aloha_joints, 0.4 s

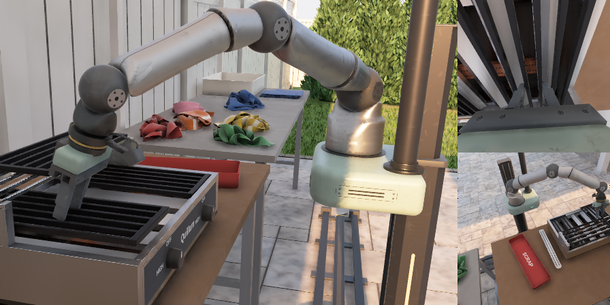R joints -54 62 -3 50 -16 57 62, 538 559 129, 34 -1 -94, 2 100 0, 36. Torso joints 573. Camera 111 1259 441, 20 -95 -26, -98 -21 3
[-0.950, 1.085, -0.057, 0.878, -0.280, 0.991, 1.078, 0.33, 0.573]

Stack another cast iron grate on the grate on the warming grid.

[-0.998, 0.946, -0.066, 1.141, -0.304, 0.861, 1.104, 0.00, 0.574]
